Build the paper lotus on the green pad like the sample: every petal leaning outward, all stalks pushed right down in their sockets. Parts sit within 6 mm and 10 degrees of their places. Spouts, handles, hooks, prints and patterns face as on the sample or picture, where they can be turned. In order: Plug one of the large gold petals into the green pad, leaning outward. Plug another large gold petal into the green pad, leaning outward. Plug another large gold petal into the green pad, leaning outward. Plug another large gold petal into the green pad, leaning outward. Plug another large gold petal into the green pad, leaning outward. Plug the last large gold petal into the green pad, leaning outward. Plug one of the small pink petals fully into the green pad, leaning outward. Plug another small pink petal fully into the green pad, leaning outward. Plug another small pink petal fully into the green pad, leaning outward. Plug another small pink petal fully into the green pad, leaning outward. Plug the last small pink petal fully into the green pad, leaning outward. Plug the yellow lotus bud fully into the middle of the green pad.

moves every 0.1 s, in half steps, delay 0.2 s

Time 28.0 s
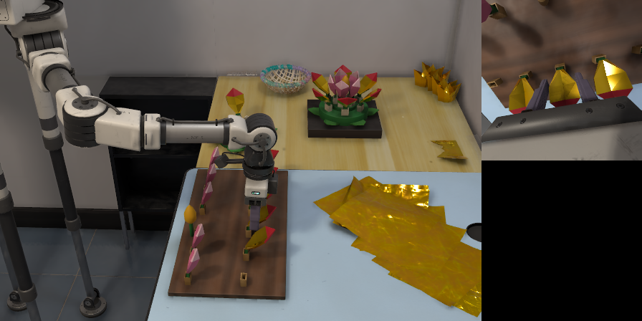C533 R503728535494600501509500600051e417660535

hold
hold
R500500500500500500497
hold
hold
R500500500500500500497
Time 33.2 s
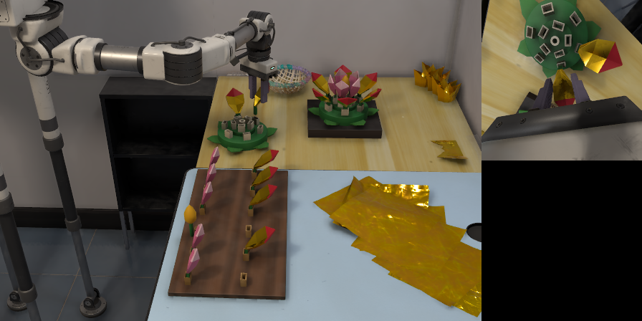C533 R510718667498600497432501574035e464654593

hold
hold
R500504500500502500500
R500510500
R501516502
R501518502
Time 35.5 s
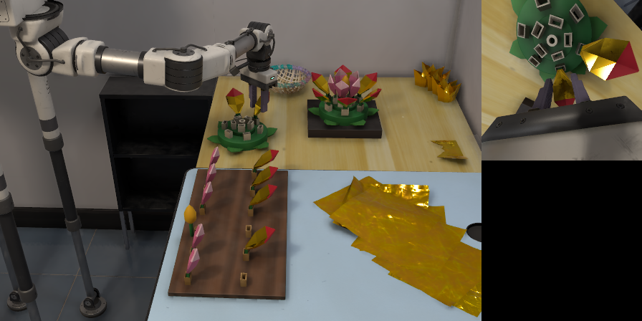C533 R510725668498600497433501574035e464658593

hold
hold
hold
hold
hold
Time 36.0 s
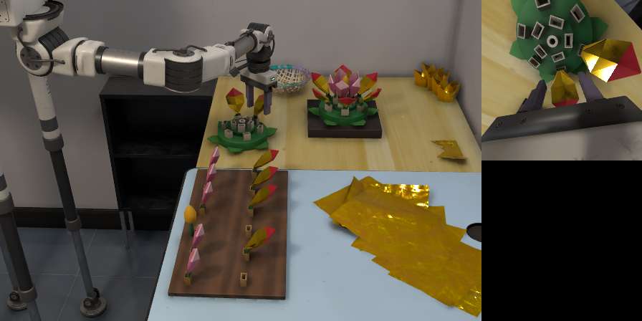C533 R510726667498600497433501574062e464659593

R500490500500500500503
R500474500
R500448500e501470497
R500428496
R500408475500506500500
R497404446501512502500e485450453
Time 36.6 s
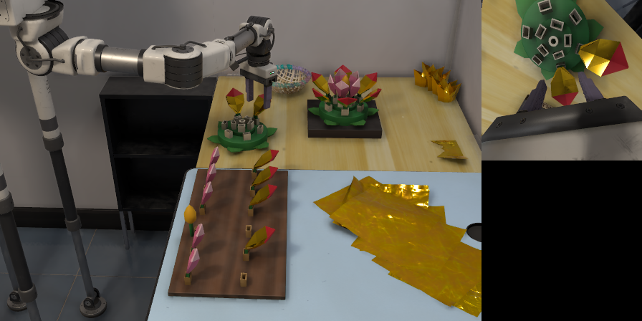C533 R510719667498600497433501574065e464656593

R497422410501520502500
R494452384501524502500
R493478369500528500500e456492401
R492494364498528501500e446496400
R493500362498528501500e445496410
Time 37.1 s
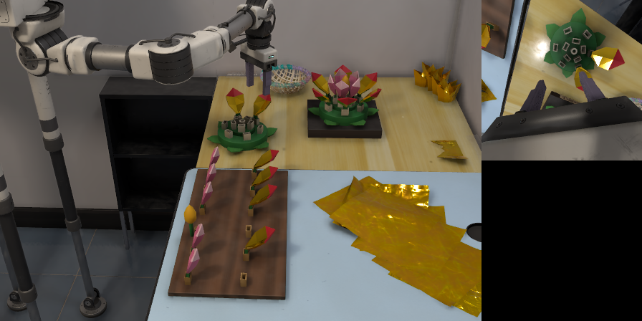C533 R509701648497600498444500583065e459646579

R493504362499528503500e441502416
R493498362501530502500e437496421
R492500363501530502500e436502428
R493502362500530500500e436500435
R494504363498528501500e438504443
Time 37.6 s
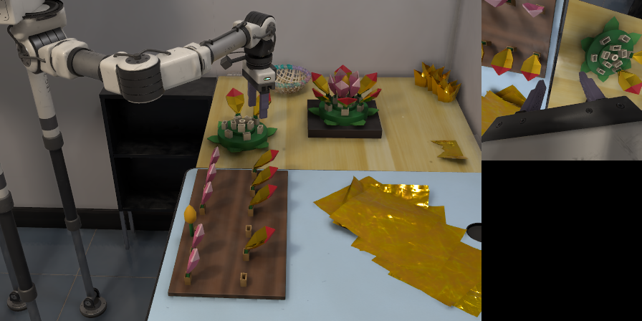C533 R507701614496600499467500594065e445646556

R494506363498528501500e439504449
R492508364500528500500e446504457
R492516364500528500500e446504461
R493522369500528500500e452512467
R495528388498524501500e462516478
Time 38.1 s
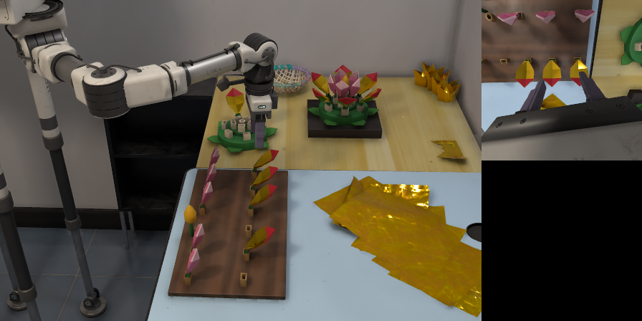C533 R506702580496600500491500600065e429647542

R496532411498518501500e475514484
R496536440498512501500
R500530463500508500500
R497528483
R501518493
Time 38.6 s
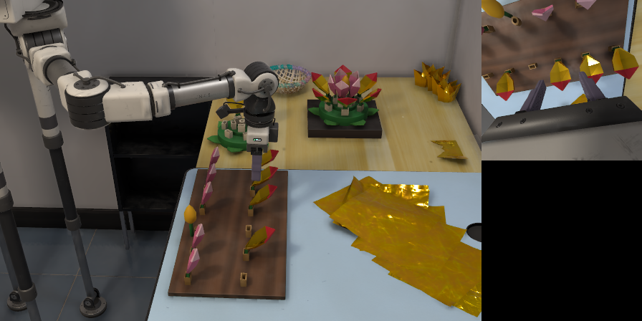C533 R505709557495600500508500600065e420650536

hold
hold
R501500502
hold
hold
R500506500
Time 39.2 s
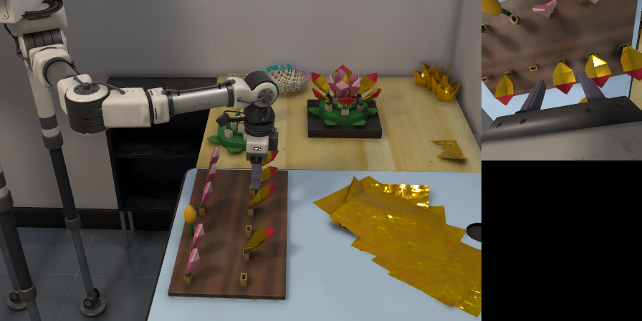C533 R505713555495600500509500600065e420652536

R500514500
R500530500501500502500
R501544502
R500550500
R500548500500500500497
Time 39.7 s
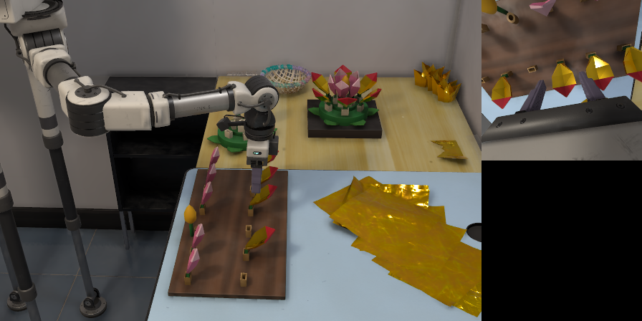C533 R505717556494600501509500600065e420654536

R499538498
R500528500
R500518500e503500501
R500512500500500500497e503498501
hold
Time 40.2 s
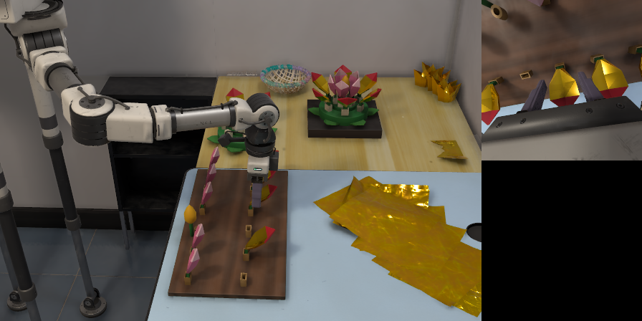C533 R505727556494600501509500600062e420660537

R500502500500500500497
R500500500
R500500500500500500497
hold
R500500500500500500497
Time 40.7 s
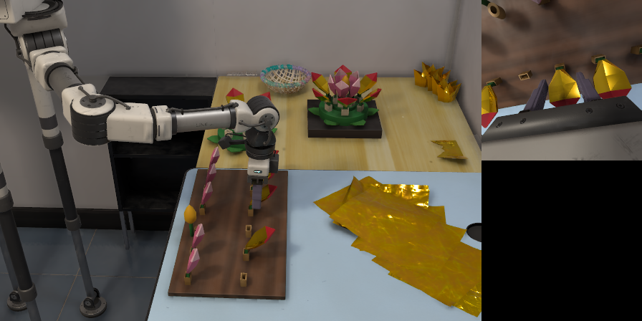C533 R505728556494600501509500600053e421660537

hold
hold
R500500500500500500497
hold
hold
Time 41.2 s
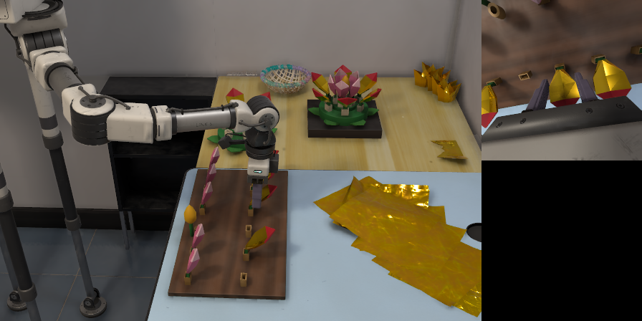C533 R505728556494600501509500600049e421660537

R500488500500500500497
R501474502
R500448504500502500500
R498428513500506500497
R498408538499516498500e503452498
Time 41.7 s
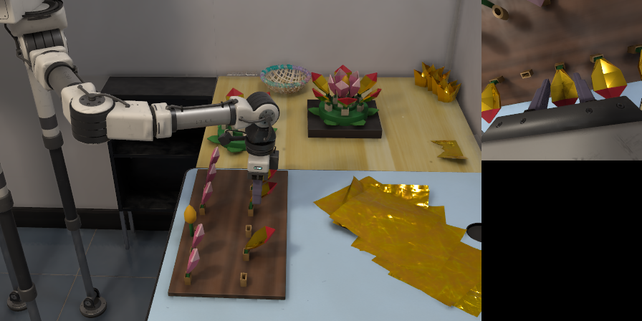C533 R505724556494600501509500600045e420659537

R497406568499528498500
R498420602499542498500
R497440621502552499497e528474517
R495466634501558497509e539480524
R494480636499560498497e541482528
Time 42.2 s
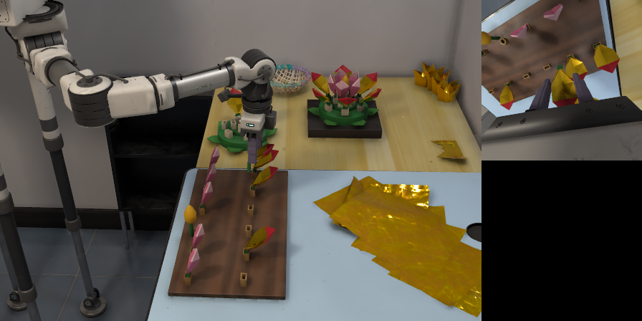C533 R504704571496600501531500595042e422649537

R493494639499560498500e550492536
R495494638499562498500e557494544
R493500639499562498500e561496551
R494502636499560498500e561498555
R496504631499558498509e563496563
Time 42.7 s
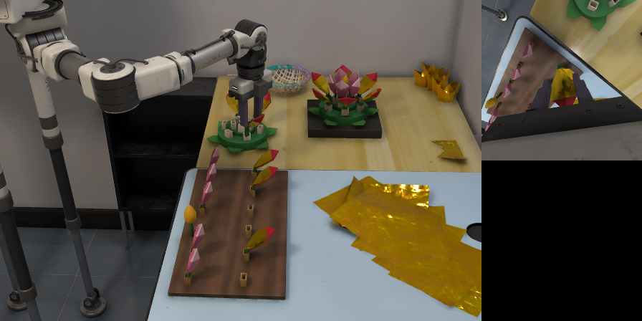C533 R503700605498600501574500567042e433645545

R494504620499554498500e555492561
R496506599500544500497
R496508574500534500500
R499508547500522500500
R499510526500512500496
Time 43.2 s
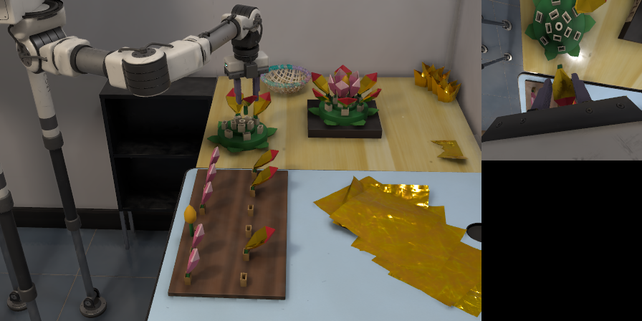C533 R501701634500600500596500529038e448644560

R500510512500504500509
R500508504500502500497
R500504500
hold
hold
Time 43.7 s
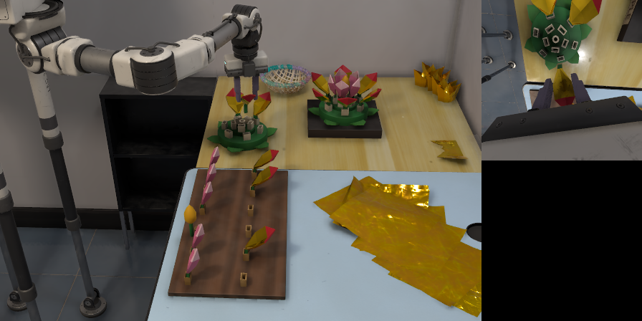C533 R501703639500600500598500521037e451645564

hold
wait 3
R500502500497498499500
R500504500493498499500
R500514500487496501500
R501524497485494502500
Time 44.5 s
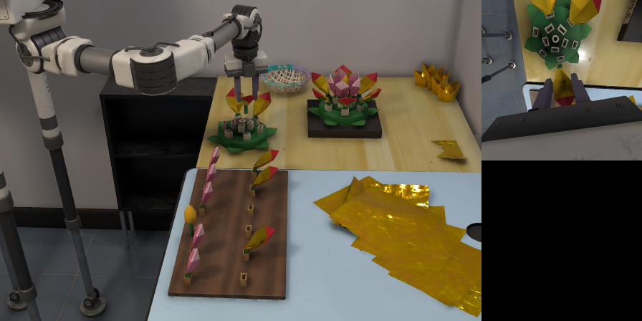C533 R501703639500600499598500521036e451645564

R499544498489496501500e513508518
R499558498494498501500e505518509
R500556500e505522504
R500544500e503524501
R503524501e502512499
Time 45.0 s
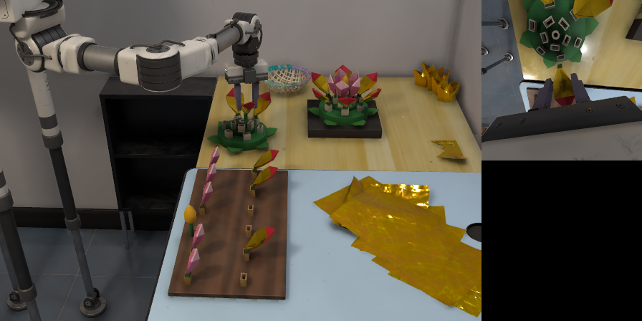C533 R501711639499600490597503524036e454646568

R498520501e500510500
R500508500
hold
hold
hold
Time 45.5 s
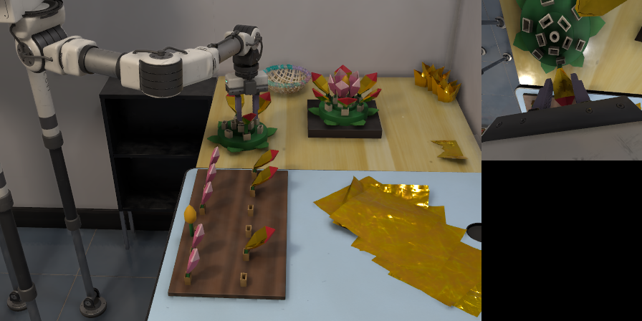C533 R501718639499599490597503525036e454650569

R500500500502500499500
R500500500506502499500
R501502502511504499500
R501502502515504498500
R499504503515504498500
R499504503513504499500
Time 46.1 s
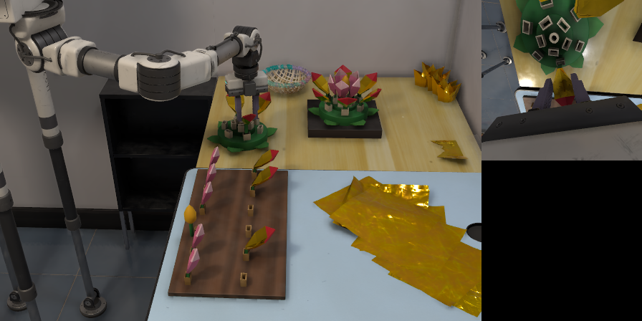C533 R501718639500600495597501523036e453651567

R501510502509504500500
R501516502
R500516500
R499516503
hold
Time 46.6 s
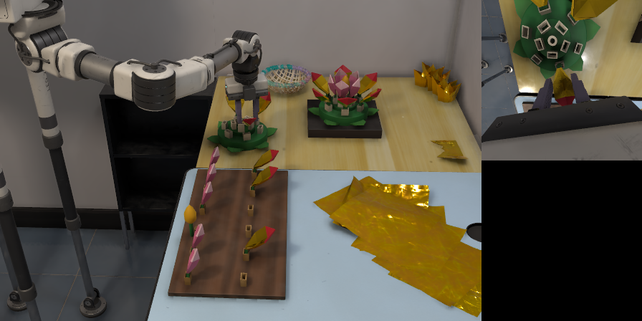C533 R501720639501600503598499520036e450655563

R498512505
hold
hold
hold
R499502503
R499496503
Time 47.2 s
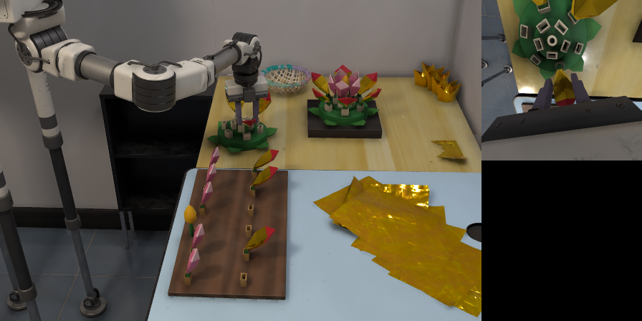C533 R501721639501600502598499520036e450655563

R499490503
R499484503
R500486500
R500492500
hold
R500498500
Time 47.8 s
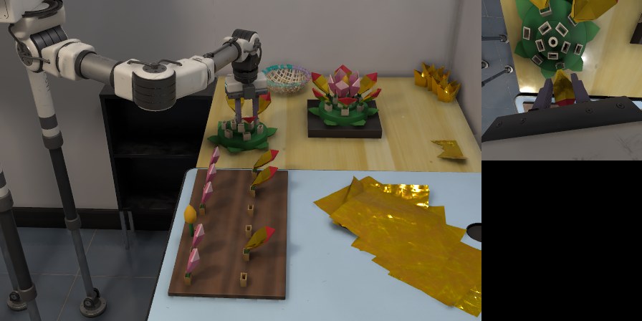C533 R501719640501600503598499521035e450655563

hold
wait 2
R500500500497500499500
R500500500495500498500
R499502498489498497500e509482511
R501502497485498494500
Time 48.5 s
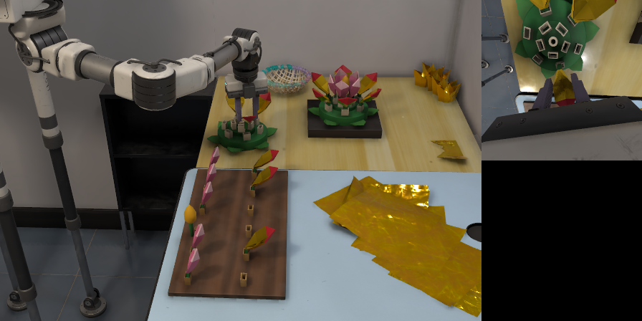C533 R501718640501600502598499520035e450654563

R501504497483500494500
R501506497485500494500
R500514500
R500520500
R500518500
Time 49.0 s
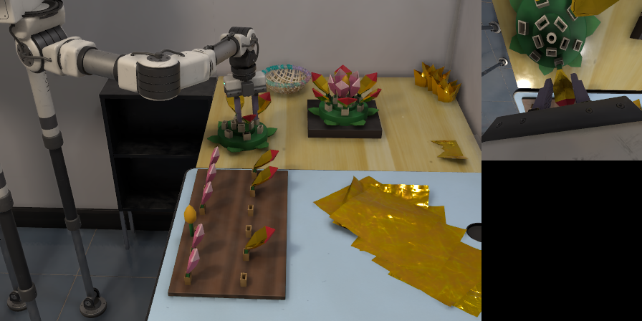C533 R501719639505599491598497521035e453650567

R500514500
hold
hold
hold
R500506500
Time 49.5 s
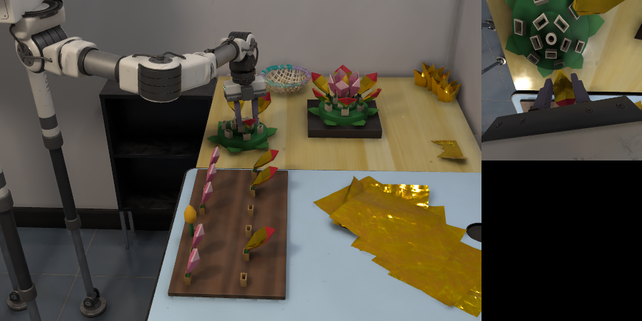C533 R501722639505599490598497522035e453652568

R500512500
R500518500
R502518499
R502516499
R500510500
hold
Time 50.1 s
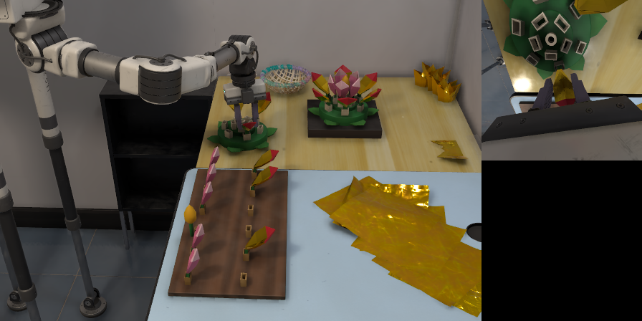C533 R501725639505599490598497522035e453654568

R499506503
hold
R499506503500500500500
hold
R498506501500500500527
hold
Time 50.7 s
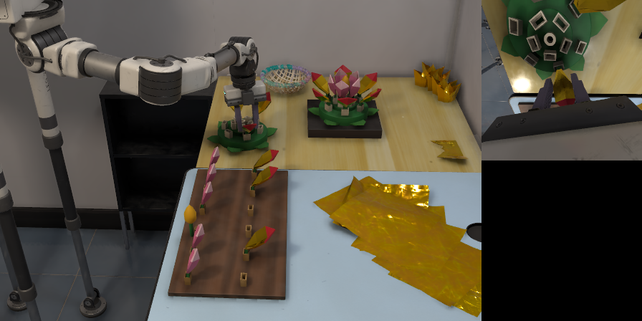C533 R501726639506599489598497521036e453654568

hold
hold
hold
hold
hold
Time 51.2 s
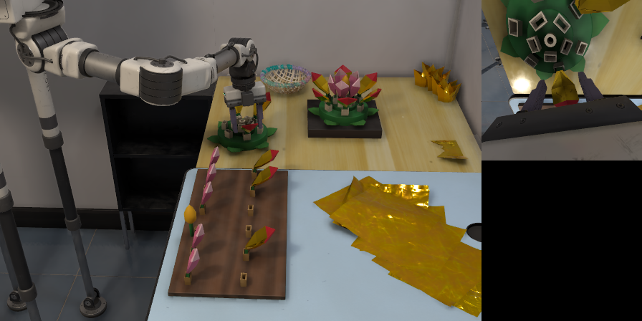C533 R501727639505599489598497521063e453654568

hold
R500490500
R500476500500500500503e502478499
R500452500
R501430497500502500500
R501416474500512500500
R498420444501524502500
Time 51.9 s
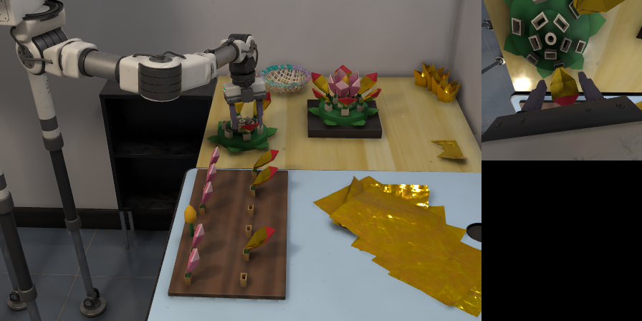C533 R501722639505599489598497521063e453651568

R500446406501540502500e457472439
R500476381503550501500e445484430
R499496368503556501500e436492426
R498504366503558501500e434506432
R500500365501558502500e437500441
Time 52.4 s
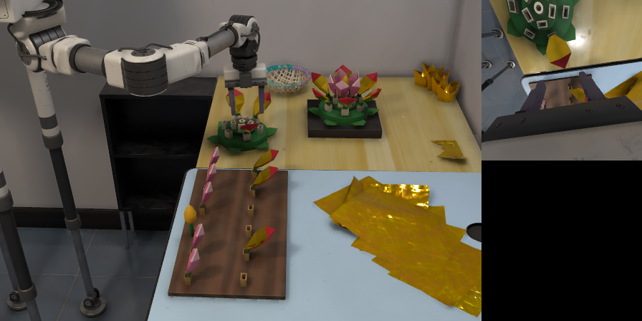C533 R501706623503599489600497497066e445643557

R498500366501558502500e438502447
R499500368501558502500e440500454
R499500368502558499500e442502459
R499502368502556499500e445502464
R499500368502556499500e451502470
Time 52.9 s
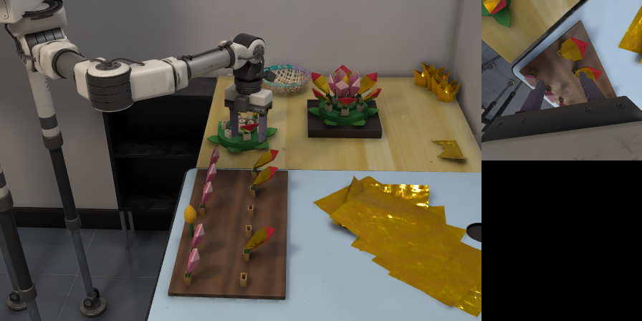C533 R501707589497600492586499449066e429644542

R500502369502556499500e459504477
R500502369502558499500e463508479
R499502368499558498500e471504484
R499504368499558498500e475504489
R501508371499556498500e487512493
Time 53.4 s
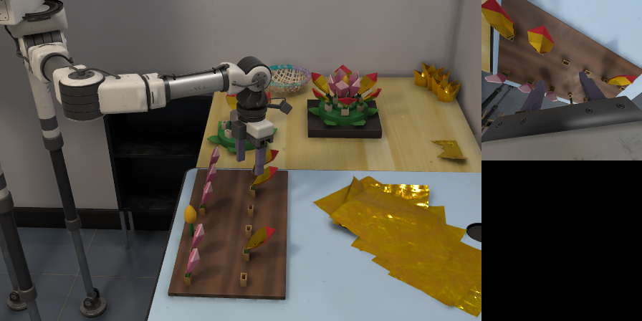C533 R501707557494600496551500414066e417645535

R501508375501554497500e491510496
R499512393501546497500e502510499
R500514410499538498500e504510503
R503514436499526498500e509510504
R502516458500518500500e507510505
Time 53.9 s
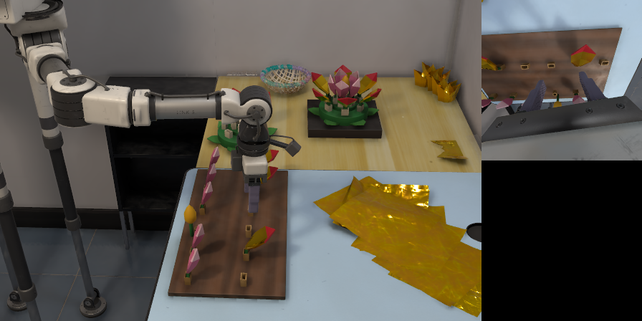C533 R501709525494600500506500400066e414647533

R501514477500510500500e506508503
R500510488
R501506497499502498500
hold
hold
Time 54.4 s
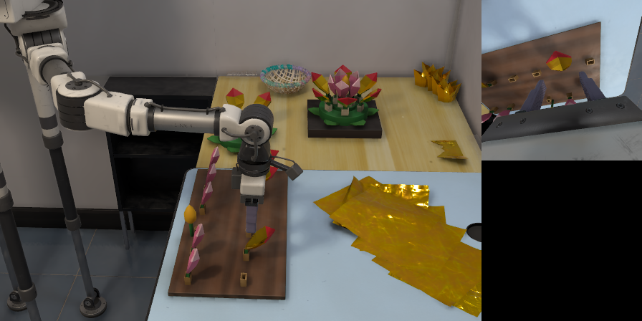C533 R501712515495600501491500400066e416649534

R501506502
R502516503499500498500
R502532503
R499546503499502498497
R500552500500502500496
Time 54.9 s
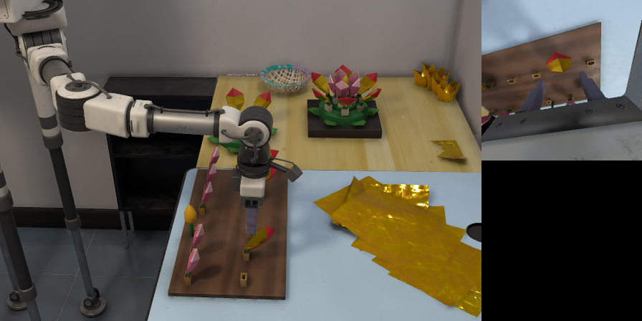C533 R501714515496600500491500400066e416650534

R500550500
R500540500e506514503
R500530500
R500518500500500500497
R500512500
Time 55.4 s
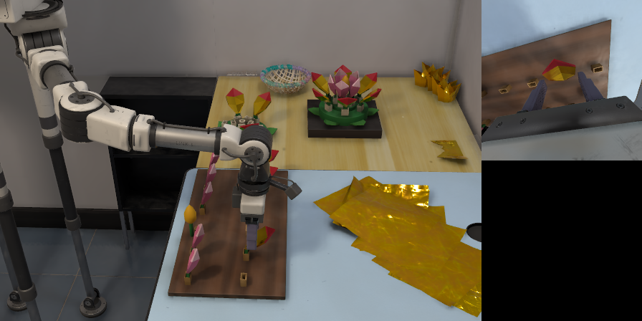C533 R501725516496600500490500401062e416656534

R500506500499500498497
R500502500
R500500500500500500497
hold
R500500500500500500497
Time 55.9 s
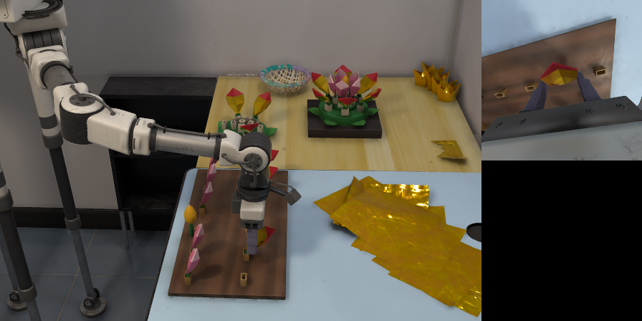C533 R501728516497600500490500401056e416657534

hold
hold
R500500500500500500497
hold
hold
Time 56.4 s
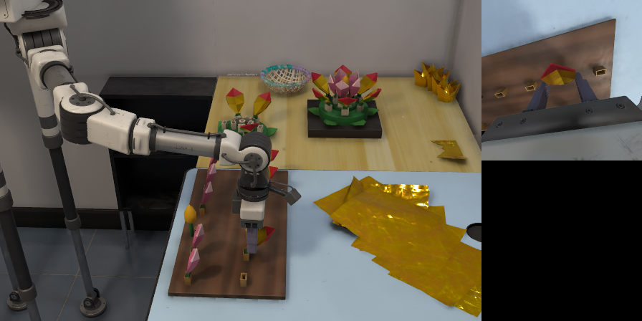C533 R501728516496600500490500401050e416657534

hold
R500500500500500500497
R500500500500500500496
hold
hold
R500500500500500500497
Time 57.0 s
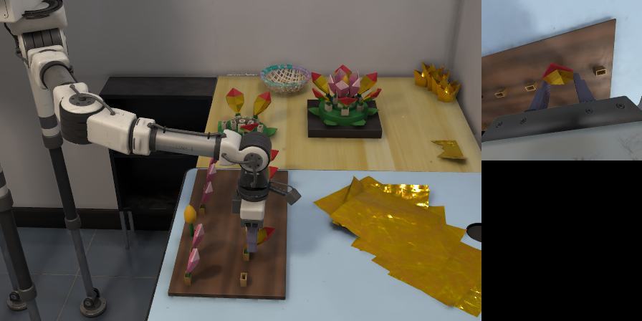C533 R501728516497600500490500400043e416657534

hold
hold
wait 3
R500490500
R500474500
R499448503500498500500
